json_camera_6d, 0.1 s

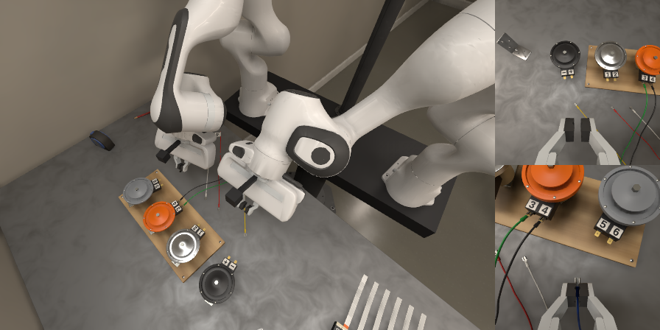R -208 4 757, -24 87 43, -89 -38 27, 4. L -3 99 567, -37 83 42, -78 -53 35, 8. Camera 706, -2 -54 -84
{"right": {"position": [-0.208, 0.004, 0.757], "rotation": [-0.394, 0.322, -0.861, -0.887, -0.377, 0.265], "gripper": 0.004}, "left": {"position": [-0.003, 0.099, 0.567], "rotation": [-0.508, 0.196, -0.839, -0.777, -0.525, 0.347], "gripper": 0.008}}

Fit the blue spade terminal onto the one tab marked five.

{"right": {"position": [-0.218, 0.016, 0.753], "rotation": [-0.538, 0.250, -0.805, -0.772, -0.529, 0.352], "gripper": 0.000}, "left": {"position": [-0.003, 0.099, 0.567], "rotation": [-0.508, 0.196, -0.839, -0.777, -0.526, 0.347], "gripper": 0.009}}
